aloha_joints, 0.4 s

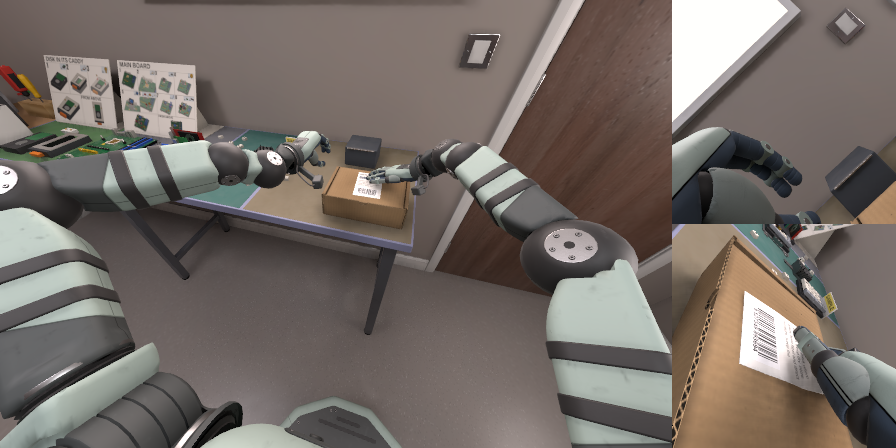R joints 112 1 52 40 22 -45 -71, 671 19 857, 6 10 -99, 50 86 12, 22, tips 47 87 63, 22 118 84, 0 126 87, -15 121 82. L joints 138 50 48 109 20 30 -45, 633 202 971, 66 -18 -73, -74 3 -67, 22, tips 13 -22 105, 19 -56 105, 5 -57 105, -8 -34 56. Torso joints 523. Base. Head 16 45. Camera 130 23 1258, 68 20 -71, 28 -96 0
[2.406, 0.879, 0.842, 1.908, 0.341, 0.527, -0.783, 0.27, 0.013, -0.022, 0.105, 0.019, -0.056, 0.105, 0.005, -0.057, 0.105, -0.008, -0.034, 0.056, 1.948, 0.019, 0.904, 0.702, 0.378, -0.779, -1.239, 0.28, 0.047, 0.087, 0.063, 0.022, 0.118, 0.084, 0.000, 0.126, 0.087, -0.015, 0.121, 0.082, 0.523, 0.000, 0.000, 0.000, 0.282, 0.786]

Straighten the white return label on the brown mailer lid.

[2.394, 0.898, 0.817, 1.608, 0.254, 0.115, -0.934, 0.27, 0.013, -0.021, 0.105, 0.019, -0.056, 0.105, 0.006, -0.057, 0.105, -0.008, -0.034, 0.055, 1.945, 0.020, 0.954, 0.825, 0.371, -0.650, -1.202, 0.11, 0.047, 0.087, 0.063, 0.023, 0.120, 0.082, 0.002, 0.118, 0.095, -0.015, 0.121, 0.082, 0.522, 0.000, 0.000, 0.000, 0.282, 0.786]
